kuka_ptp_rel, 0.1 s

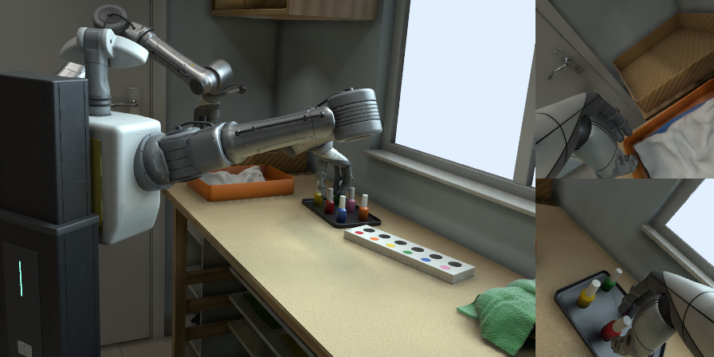R joints 97 93 -105 133 56 -66 93, 578 -388 71, 0 0 -100, 92 -38 -1, 35, tips 14 25 134, 24 77 135, 6 76 136, -12 77 131. L joints 130 39 -105 112 108 -86 144, 571 37 167, -5 -9 -99, -54 -84 11, 28, tips 15 -28 134, 25 -72 135, 6 -73 136, -11 -73 131. Torso joints 527. Base. Camera -917 -1008 517, 85 47 -25, 50 -87 5

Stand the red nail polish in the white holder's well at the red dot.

R: GRIP(35.1)
